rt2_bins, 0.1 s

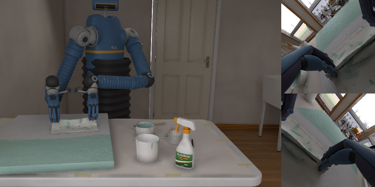R 345 -651 84, 0 0 -100, 87 -49 0, 6, tips 15 17 145, 22 38 141, 6 39 140, -10 42 138. L 443 -475 83, -1 0 -100, -87 49 1, 5, tips 14 -18 145, 23 -37 141, 6 -39 141, -10 -42 138. Camera 1715 -1380 567, -68 71 -21, 72 69 2

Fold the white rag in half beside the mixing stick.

0 127 128 142 128 128 128 255 128 129 127 128 128 128 128 128 128 128 128 128 128 128 143 128 128 128 255 128 128 128 128 128 128 128 128 128 128 128 128
